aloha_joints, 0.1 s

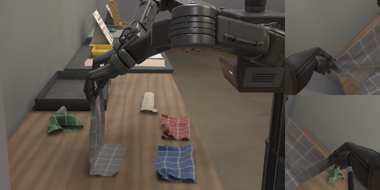R joints 117 34 -125 118 46 -58 98, 546 -95 237, 20 0 -98, 98 9 20, 0, tips 13 39 105, 21 44 106, 4 40 106, -11 38 102, -23 40 92. L joints 109 43 -115 120 44 -63 88, 545 121 236, 20 0 -98, -98 9 -20, 0, tips 12 -42 104, 24 -43 106, 2 -44 106, -11 -38 102, -23 -40 92. Torso joints 809. Base. Camera 445 1259 570, -4 -96 -27, -100 3 1
[1.897, 0.749, -2.012, 2.093, 0.770, -1.102, 1.542, 0.00, 0.012, -0.042, 0.104, 0.024, -0.043, 0.106, 0.002, -0.044, 0.106, -0.011, -0.038, 0.102, -0.023, -0.040, 0.092, 2.049, 0.596, -2.189, 2.066, 0.808, -1.015, 1.706, 0.00, 0.013, 0.039, 0.105, 0.021, 0.044, 0.106, 0.004, 0.040, 0.106, -0.011, 0.038, 0.102, -0.023, 0.040, 0.092, 0.809, 0.000, 0.000, 0.000]

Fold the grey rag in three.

[1.830, 0.717, -2.021, 1.997, 0.753, -1.042, 1.524, 0.00, 0.016, -0.063, 0.094, 0.016, -0.029, 0.100, 0.004, -0.036, 0.102, -0.011, -0.038, 0.102, -0.023, -0.040, 0.092, 1.975, 0.564, -2.196, 1.972, 0.791, -0.966, 1.687, 0.00, 0.015, 0.061, 0.095, 0.016, 0.028, 0.099, 0.004, 0.033, 0.103, -0.011, 0.038, 0.102, -0.023, 0.040, 0.092, 0.809, 0.000, 0.000, 0.000]
